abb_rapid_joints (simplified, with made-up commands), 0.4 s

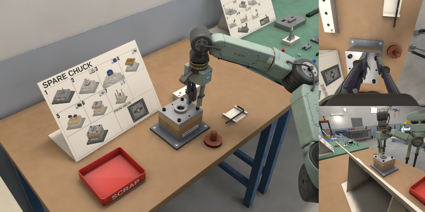R joints 49 110 -71 91 -69 108 -45, 721 3 133, 1 0 -100, -100 -7 -1, 24. Torso joints 565. Base. Camera 81 730 880, 59 -51 -63, -66 -75 -1
MoveAbsJ [48.8,109.8,-70.7,90.9,-69.2,107.6,-45.0], v10, fine, tool0;
g_MoveTo 24.2;
Set_torso [564.9];
Set_base [0.0,0.0,0.0];

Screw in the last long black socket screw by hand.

MoveAbsJ [50.0,108.6,-69.4,93.8,-69.0,108.3,-95.5], v40, fine, tool0;
Set_base [0.1,-0.1,0.0];
